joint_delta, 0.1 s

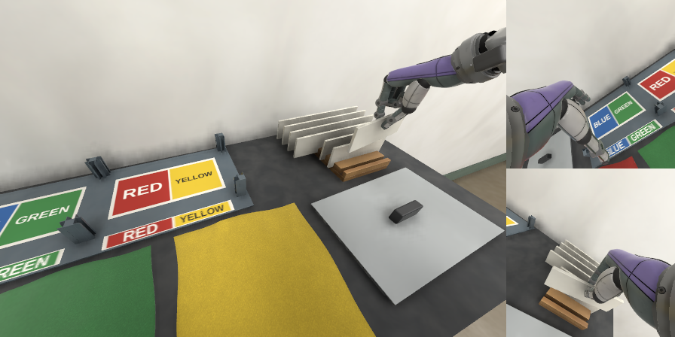R joints 133 98 -74 118 86 -68 20, 467 -412 141, 12 0 -99, 99 4 12, 0, tips 14 40 124, 16 54 126, 7 45 63, -10 43 56. L joints 128 79 -48 112 86 -98 30, 470 360 228, 0 0 -100, -100 0 0, 96, tips 15 12 123, 21 -106 124, 4 -106 125, -12 -107 122. Torso joints 245. Base. Head -20 41. Camera 212 -29 334, 71 -26 -66, -34 -94 0

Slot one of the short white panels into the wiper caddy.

R504467516484537490457500t507528487i506472485m500500500r500500500 B500500500
